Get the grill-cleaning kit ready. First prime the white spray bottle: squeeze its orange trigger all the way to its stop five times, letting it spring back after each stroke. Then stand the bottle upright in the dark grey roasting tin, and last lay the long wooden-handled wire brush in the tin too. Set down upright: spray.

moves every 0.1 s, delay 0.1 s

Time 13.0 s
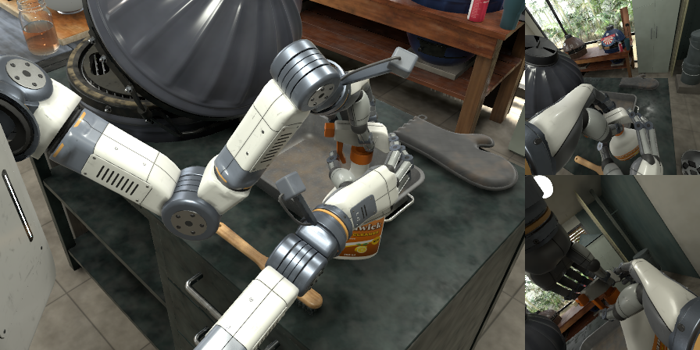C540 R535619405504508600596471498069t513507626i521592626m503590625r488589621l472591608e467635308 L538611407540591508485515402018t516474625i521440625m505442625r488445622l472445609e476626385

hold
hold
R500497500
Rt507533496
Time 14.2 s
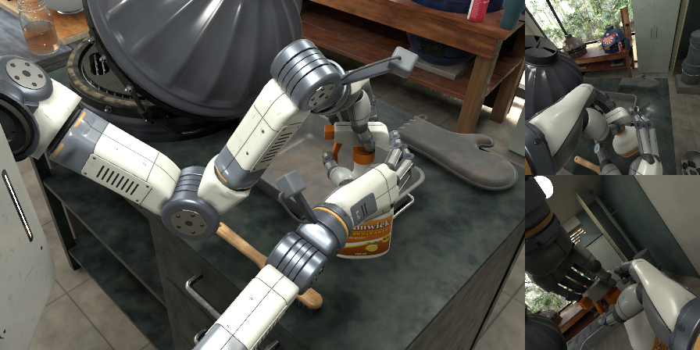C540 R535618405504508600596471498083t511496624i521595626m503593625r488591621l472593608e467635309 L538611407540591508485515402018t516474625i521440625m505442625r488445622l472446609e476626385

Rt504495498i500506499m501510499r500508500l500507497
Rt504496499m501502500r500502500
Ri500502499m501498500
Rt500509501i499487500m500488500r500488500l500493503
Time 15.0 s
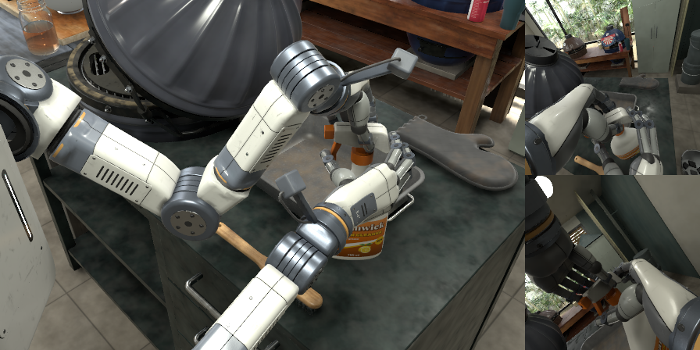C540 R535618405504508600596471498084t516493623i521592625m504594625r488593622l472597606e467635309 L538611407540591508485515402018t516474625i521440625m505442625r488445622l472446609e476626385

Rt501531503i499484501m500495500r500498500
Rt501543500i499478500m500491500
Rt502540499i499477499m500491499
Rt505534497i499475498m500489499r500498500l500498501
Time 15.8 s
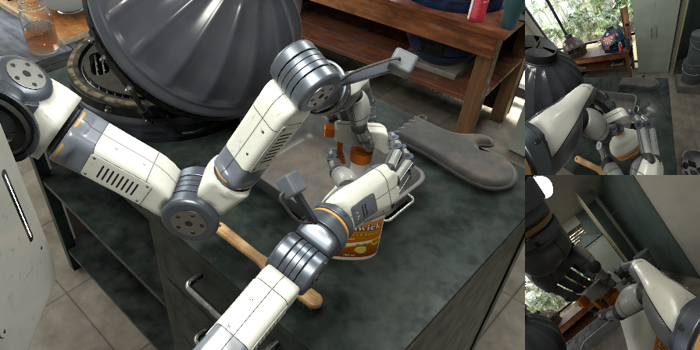C540 R535618405504508600596471498071t514504626i521590626m503590625r488588622l473590609e467635308 L538611407540592508485515402018t516474625i521440625m505442625r488445622l472446609e476626385

Rt502517500i499487500m500495500
Rt500500501i500500501m500499500l500501500
Rt500498500i500502500m500502500r500503500l500503499
Rt499500501i500503500m500503500r500505500l500504499
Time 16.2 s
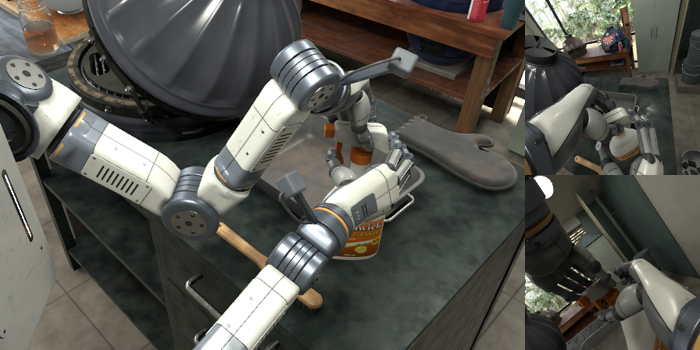C540 R535618405504508600596471498077t515499625i521592626m503591626r488587622l473589609e467635308 L538611407540591508485515402018t516474625i521440625m505442625r488445622l472446609e476626385

Rt500498500i500510500m500513500r500517500l500508496 Lt499465486
Rt500493498i500510500m501514500l499513494
Rt500492497i500506500m501509499r500510499l499511495
Rt500492496i500502499m500501499l499506497
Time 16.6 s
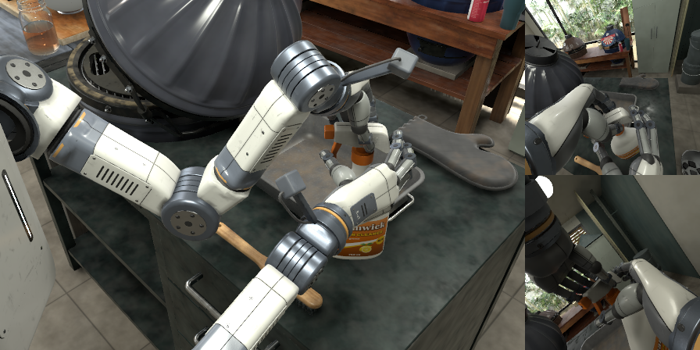C540 R535618405504508600596472498096t515491624i522603625m503604626r488602622l473596607e467635309 L538611407540591508485515402018t515474625i521440625m505442625r488445622l472446609e476626385

Rt500499500l499504498
Rt500510502i500488500m500488500r500488500l500492504
Ri499485501m500487500l500494503
Rt500510501i500487500m500487500r500488500l501491504
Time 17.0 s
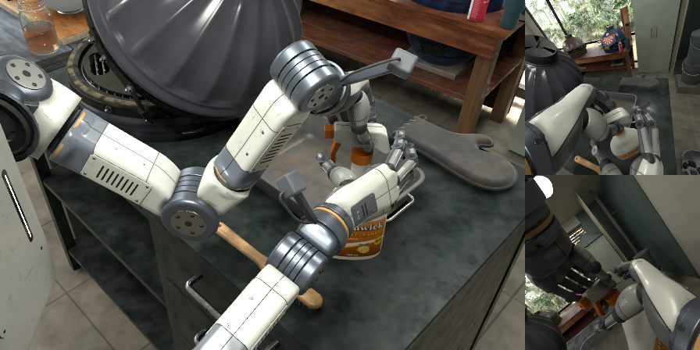C540 R535618405504508600596471498096t515489623i521600625m504602625r488601622l472601604e467635308 L538611407540591508485515402018t515474625i521440625m505442625r488445622l472446609e476626385

Rt500502501i500499500m500495500r500495500
Rt500503501i500498500m500499500r500494500l500494502
Rt500519502i499491501m500497500
Rt501535500i499483500m500493500
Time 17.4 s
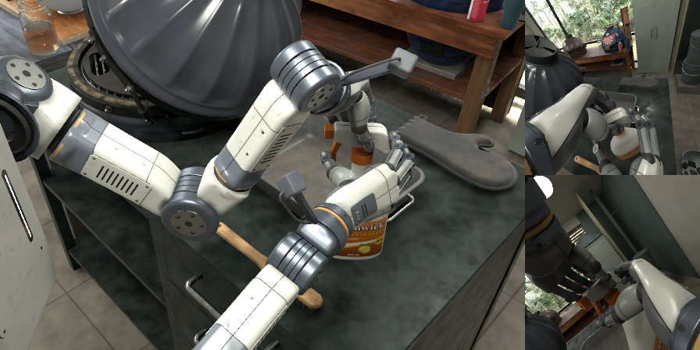C540 R535618405504508600596472498084t515493624i521592625m504592625r488589622l473590609e467635309 L538611407540591508485515402018t515474625i521440625m505442625r488445622l472446609e476626385

Rt502546497i499477499m501489499
Rt503541497i499476499m501488499
Rt505536496i499473498m501486499r500497500l499501499
Rm500486499l499500499
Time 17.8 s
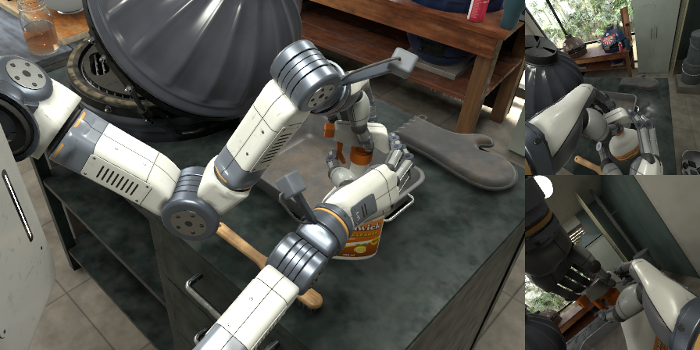C540 R535618405504508600596472498070t513505625i521591625m504590625r488587622l473585610e467635308 L538611407540591508485515402018t515474625i521440625m505442625r488445622l472446609e476626385

Rl499501499
Rl499502498
Rt502518500i500487500m501494500l500502499
Rt499500500i500501500m501500500l500499500
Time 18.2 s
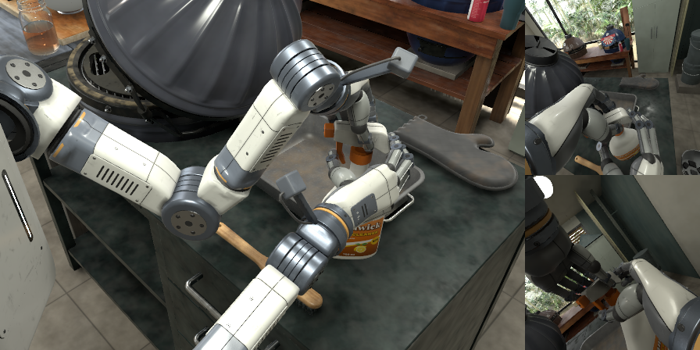C540 R535618405504508600596471498070t514504625i521590625m503589625r488584622l473584611e467635308 L538611407540592508485515402018t515474625i521440625m505442625r488445622l472446609e476626385

Rt500498500i500502500m500502500r500503500l501500501
Rt500500501i500503500m500503500r500505500l501501500
Rt500497500i500509500m500510500r500517500l500511497
Rt501493499i500512499m500514500r500514500l500513496
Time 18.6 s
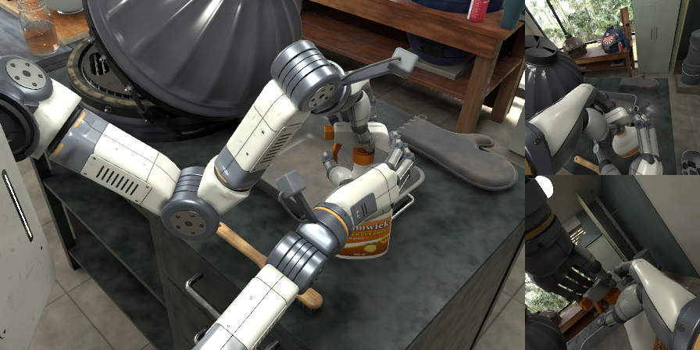C540 R535618405504508600596471498084t513495624i521594625m503594625r488587622l473584611e467635309 L538611407540591508485515402018t515474625i521440625m505442625r488445622l472446609e476626385

Rt501493498i500508499m500510499r500511500l499512495
Rt501495499i500502500m500502500r500506500l499509496
Rt501500500
Rt500502501l499506497
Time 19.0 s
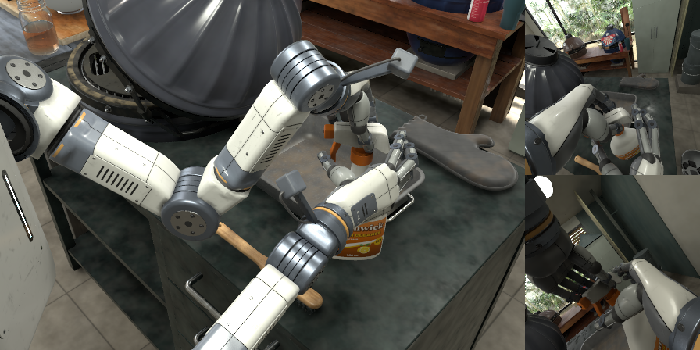C540 R535618405504508600596472498096t515487623i521605624m503606625r488603622l473597606e467635309 L538611407540591508485515402018t515474625i521440625m505442625r488445622l473446609e476626385

Rt500518502i500490501m501489500r500489500l500490504
Rt500516501i500489500l500491504
Rt500506501i500489500m500489500r500489500l500492503
R500499499t500501501i500501500m500500499r500497500l500500501
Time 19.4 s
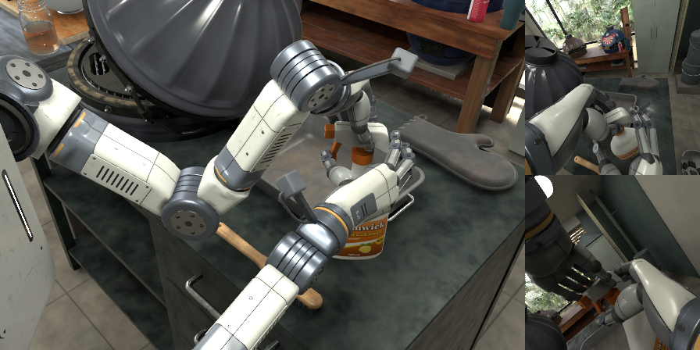C540 R535618405504508600596472498084t515496624i521595626m504596626r488595622l472594607e467635309 L538611407540591508485515402018t516474625i521440625m505442625r488445622l473446609e476626385

Rt501517502i499496501m500499500
Rt501535500i499489502m500496500
Rt501545497i499481501m500490500
Rt503539497i499479501m500489500
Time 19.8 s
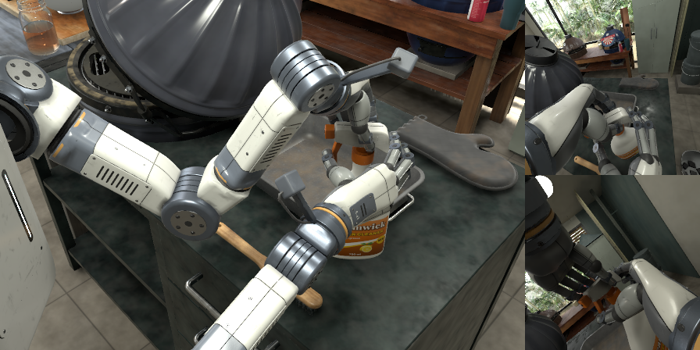C540 R535618405504508600596471498080t515500625i521594626m504595625r488592622l472592608e466635309 L538611407540591508485515402018t516474625i521440625m505442625r488445622l473446609e476626385

Rt505534495i499477499m500487499r500498500l501500500
hold
hold
Rl499500500
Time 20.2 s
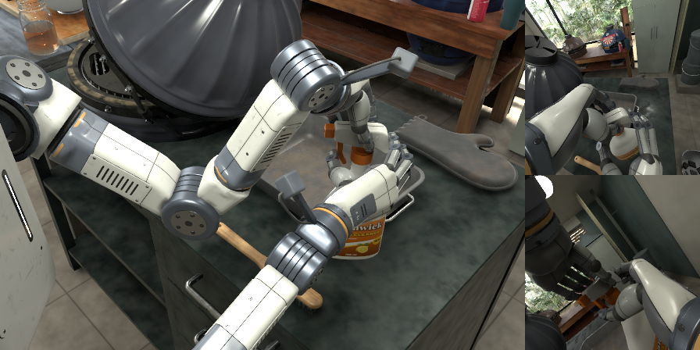C540 R535618405504508600596471498070t514506625i521592626m504591625r488591622l473592608e467635308 L538611407540591508485515402018t515474625i521440625m505442625r488445622l472446609e476626385

hold
Rt502518500i500490501m500495500
Rt500500501i500500501m500500501l501501500
Rt500498500i500502500m500502500r500502500l501503499
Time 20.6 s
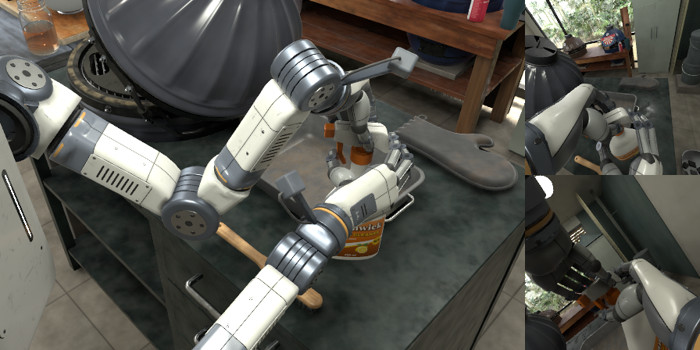C540 R535618405504508600596471498071t514505625i521592626m503591625r488590622l472591609e467635308 L538611407540591508485515402018t515474625i521440625m505442625r488445622l472446609e476626384

Rt499500500i500503500m500503500r500505500l501505498
Rt500497500i500506500m500510499r500510500l500509496
Rt501493499i500513497m501514499r500513500l499508496
Rt501492498i500507498m501510499r500510500l499508496
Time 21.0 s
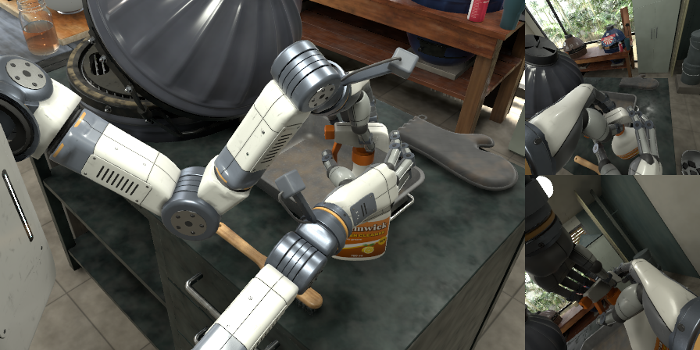C540 R535618405504507600596471498088t514495624i521598626m503598626r488596622l473597606e466635309 L538611407540591508485515402018t515474625i521440625m505442625r488445622l473446609e476626385

Rt501494498m500503500
Rt500498499l499504498
hold
Rt500501501m500499500 Li499517494m500509496r501508496
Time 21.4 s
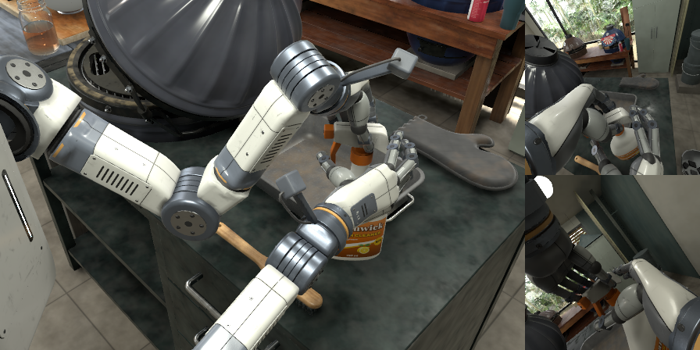C540 R535618405504508600596472498096t515487622i521601626m504607625r488606622l472604602e467635309 L538611407540591508485515402018t515474625i521440625m505442625r488445622l472446609e476626385

hold
hold
hold
hold
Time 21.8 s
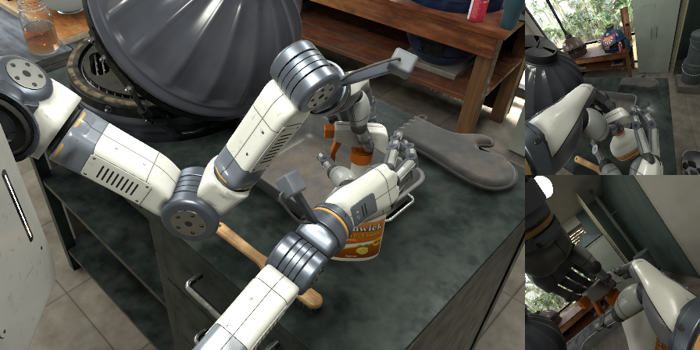C540 R535618405504508600596471498096t515488623i521601626m504606625r488606622l472604602e467635308 L538611407540591508485515402018t515474625i521440626m504442626r487445621l473446609e476626385

hold
hold
hold
hold
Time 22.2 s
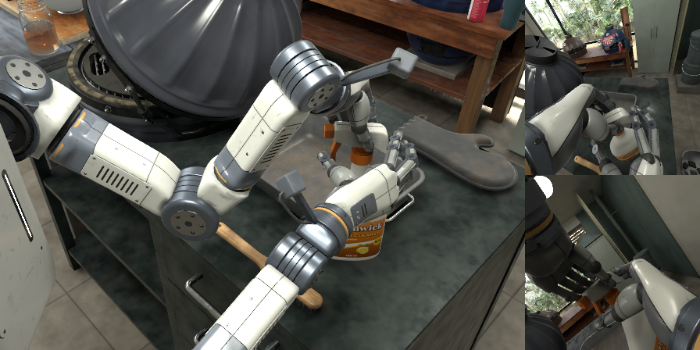C540 R535618405504508600596471498096t515488623i521601626m504606625r488606622l472604602e467635308 L538611407540591508485515402018t515474625i521440626m504442626r487445621l472446609e476626385

hold
R499501500
hold
hold
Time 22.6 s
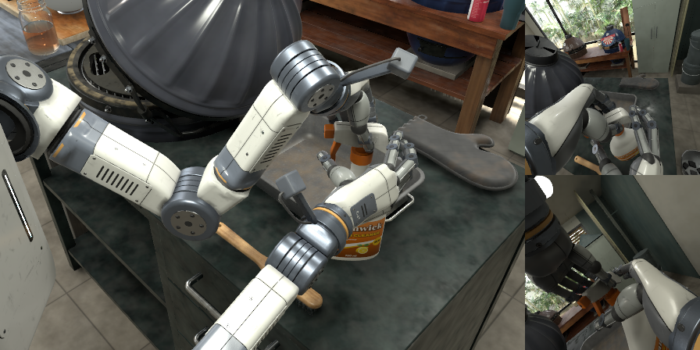C540 R535618405504508600596471498096t515488623i521601626m504606625r488606622l472604602e467635308 L538611407540591508485515402018t515474625i521440626m504442626r487445621l472446609e476626385

hold
R499499490t500491495i500515492m500511494r500508495l501507495 Li499517493r501507497
R499498479t499488494e500504480
R498497469t499491495i500511494r500509495e500504470
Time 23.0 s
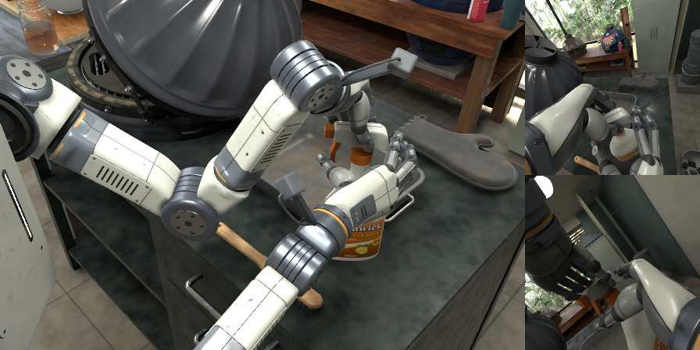C540 R535618404504508600596471498096t515486622i521606624m504609624r488608621l472606601e466636307 L538611407540591508485515402018t515474625i521440626m504442626r487445621l472446609e476626385

R496496462t500496498r500505497l499504497e499502463 L500497501
R495495457r500503498l499504497e497500457 L502496510500502501500e502498510
R495494455e496497455 L505494520500505501500e503498517
R494494458e495494457 L508493532500508500500e503497524
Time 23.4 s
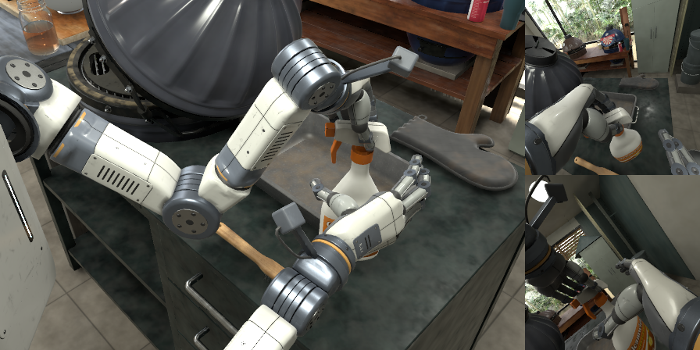C540 R534617388505508600596472498096t515477618i521617618m504617619r487617616l472612596e465637292 L539611409539592507483515403018t515474625i520440626m504442626r487445621l472446609e476626386

R494494464e495491462 L511492540500510500500e503495531
R495496473e496491471 L512491545500512501500
R496496480e497492478 L513492548500512501500
R497498490e499495488 L513494549500512500500
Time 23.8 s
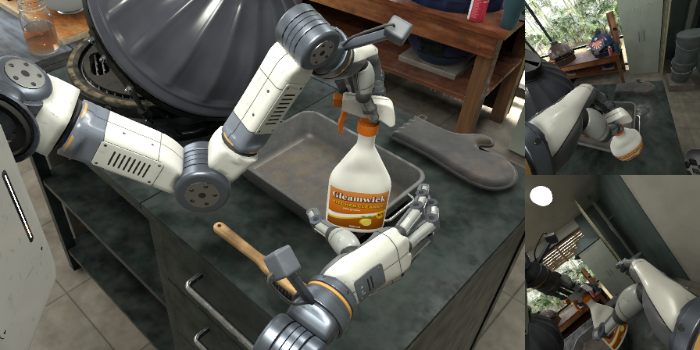C540 R532615372505508600596472498096t515477618i521617618m504617619r487617615l472614595e463634276 L544609425539592501469514406018t515474625i520440626m504442626r487445621l472446609e478624398

Re500498496 L513496549500513500500
L513498549500513500500
L514499548500512500500
L514500548500512500500
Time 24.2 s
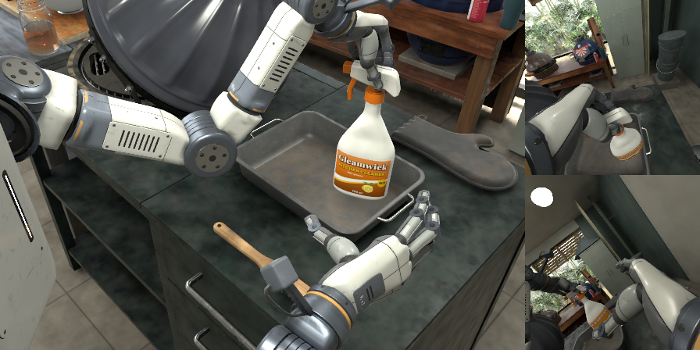C540 R532614369504508600596472498096t515477618i521617618m504617619r487617615l472614595e463633273 L550608446537592493451514414018t515474625i520440626m504442626r487445621l472446609e478618411

L513502547500512500500
L509515537501509499500
L506530524501506499500
L503536510
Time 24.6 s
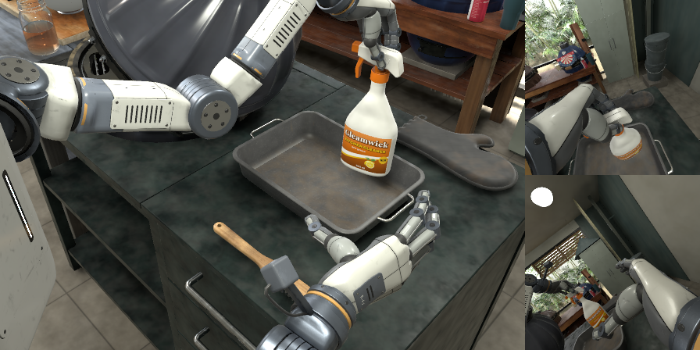C540 R532614369504508600596472498096t515477618i521617618m504617619r487617615l472614595e463633273 L555612466536592487438514423018t515474625i520440626m504442626r487445621l472446609e477610422

L500532502500501500500
L499523498
L499514499
L499509499
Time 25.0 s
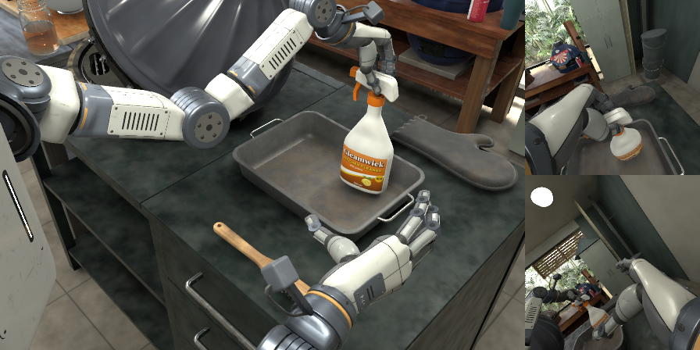C540 R532615369504508600596472498096t515477618i521617618m504617619r487617615l472614595e463633273 L556626468535593486435514425018t515474625i520440625m504442626r487445621l472446609e473617422

L499507499
L499502500
hold
hold
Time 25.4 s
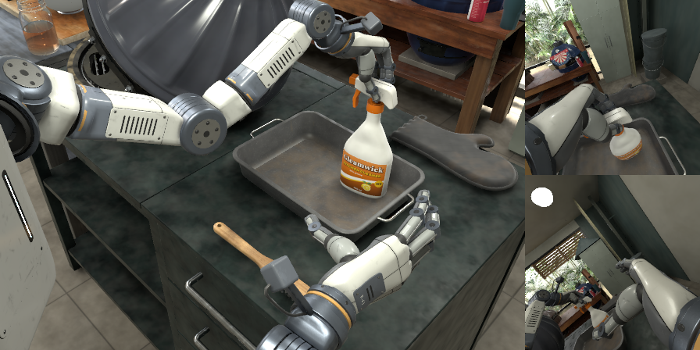C540 R532614369504508600596472498096t515477618i521617618m504617619r487617615l472614595e463633273 L556630468536592487436514425018t515474625i520440625m504442626r487445621l472446609e473619422

hold
hold
L499503499t499473492i500513495m500507497r501505498
L499503498t500491498i500505499m500503499r500502499
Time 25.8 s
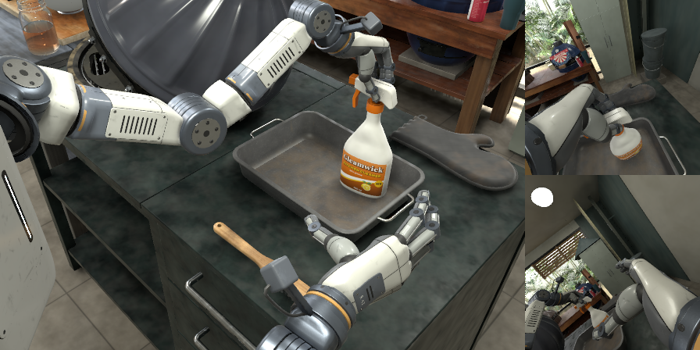C540 R532614369504508600596472498096t515477618i521617618m504617619r487617615l472614595e463633273 L556630468536592487436514425018t515474625i520440625m504442626r487445621l472446609e473619422

Lt500501500i500499500m500499500r500499500l500499500
Lt500503500i500497500m500497500r500497500l500496500
Lt499504500i500495500m500495500r500495500l500494500
Lt500512499i500483500m500480500r500477500l500480500
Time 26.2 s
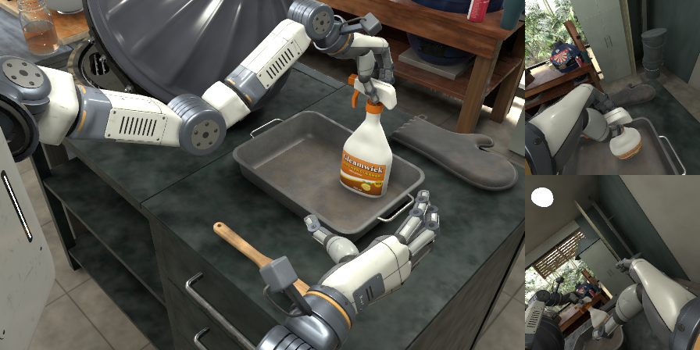C540 R531614369504508600596472498096t515477618i521617618m504617619r487617615l472614595e463633273 L556630468536592487436514425023t515477625i520438626m504441626r487443622l473444609e472619422

Lt500517499i500475499m500477500r500473500l499473501
Lt500512499i500479498r500480500l500480500
Lt500505500i500491499m500491499r500491500l501490499
Li501500500l501494499
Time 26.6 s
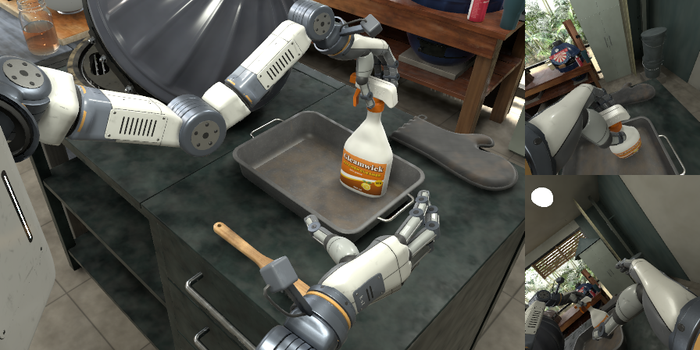C540 R531614369504508600596472498096t515477618i521617618m504617619r487617615l472614595e463633273 L556630468535593487436514425061t515492624i521414625m504418626r487417622l472418610e472619422

Lt500499500i500502501l500496500
Lt500499500i500502501l500498500
hold
hold
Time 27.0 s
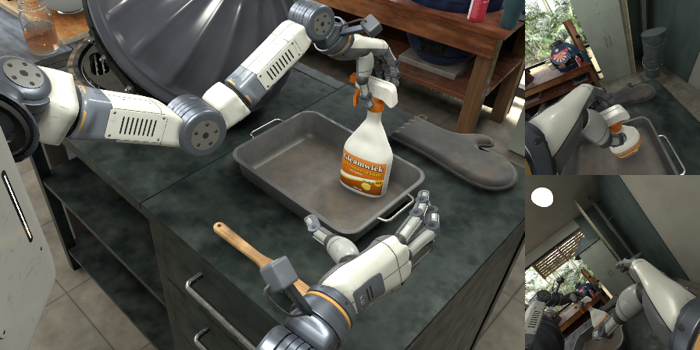C540 R531614369504508600596472498096t515477618i521617618m504617619r487617615l472614595e463633273 L556630468535593487436514425063t515492624i521414625m504414625r487415622l472412609e472619422

L498489501
L495477500
L488470494
L481470486
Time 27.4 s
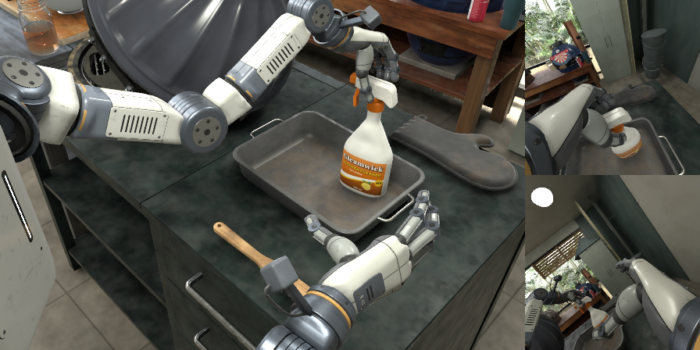C540 R532614369504508600596472498096t515477618i521617618m504617619r487617615l472614595e463633273 L555626468536593487436514425062t515492624i521415626m504414625r487415622l473412609e473618422

L474481474500501500500
L469496465499502500500
L468510462499503500500
L470520463
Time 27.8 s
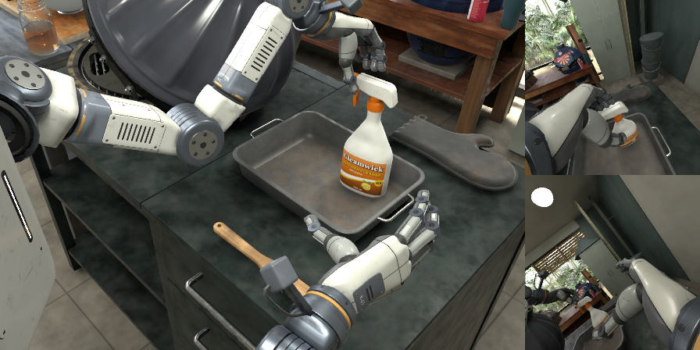C540 R531614369504507600596472498096t515477618i521617618m504617619r487617615l472614595e463633273 L544617458536592486435514425062t515492624i521415626m504414625r487414622l473412609e471624419

L473530465498503501500
L475535469498503501500
L475537470e464532484
L475537470499502500500e457530490
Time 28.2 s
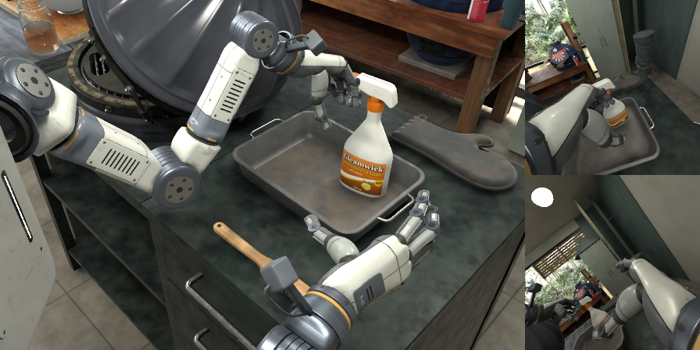C540 R531614369504507600596472498096t515477618i521617618m504617619r487617615l472614595e463633273 L532628443536592484432514428062t515492624i521415626m504414625r487414622l473412609e460639410

L476536470499503500500e452525497
L477536470498503501500e448519501
L476536470498503501500e447514502
L476536470499503500500e448510499
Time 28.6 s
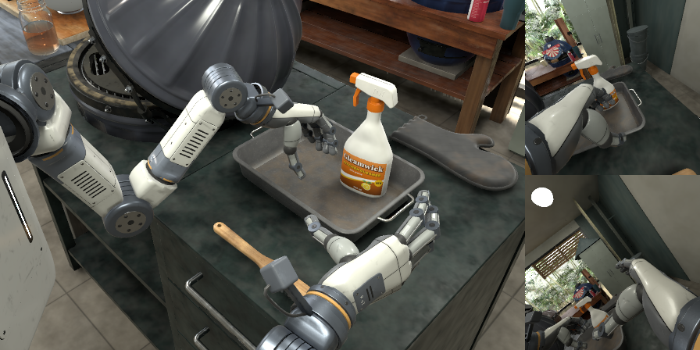C540 R531614369504507600596472498096t515477618i521617618m504617619r487617615l472614595e463633273 L522644429535592482430513430062t515492624i521415626m504414625r487414622l473412609e439650408

L476536470499503500500e448505499
L477535471499502500500e451500500
L478533472499502500500e455497499
L480529475499502500500e463495498
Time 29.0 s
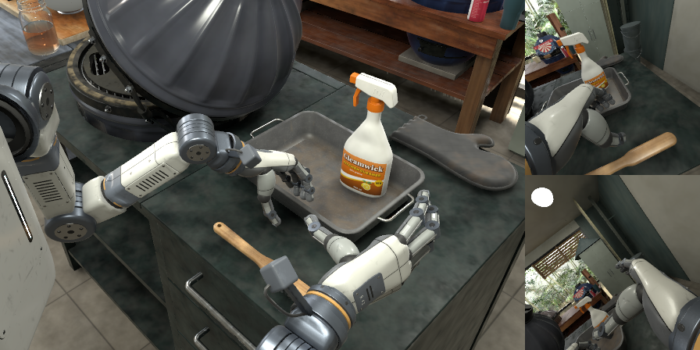C540 R531614369504507600596472498096t515477618i521617618m504617619r487617615l472614595e463633273 L511660416535592480427512432062t515492624i521415626m504414625r487414622l473412609e416653407

L484524481e473494502
L489517486500501500500
L494509493500501500500
hold
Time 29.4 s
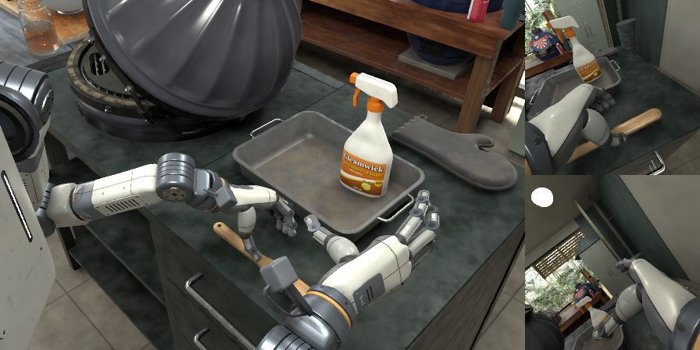C540 R531614369504508600596472498096t515477618i521617618m504617619r487617615l472614595e463633273 L504671407534591478426512434062t515492624i521415626m504414625r487414622l473412609e404651407

hold
hold
L501508499t500494500i500504500m500505500r500505500l500504500
L502517498e498499502
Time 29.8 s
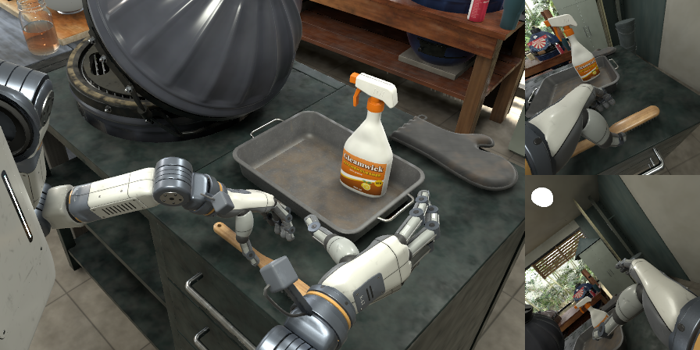C540 R531614369504508600596472498096t515477618i521617618m504617619r487617615l472614595e463633273 L504671406534591478426512434062t515492624i521415626m504414625r487414622l473412609e403651406

L503523497500499500500t500495500i500504500m500505500r500505500l500504500e498498505
L503525497500499500500t500499500i500501500m500501500l500503500e499499503
L502522497t500494500i500503500m500501500
L502518498t500499500i500501500r500505500l500505500
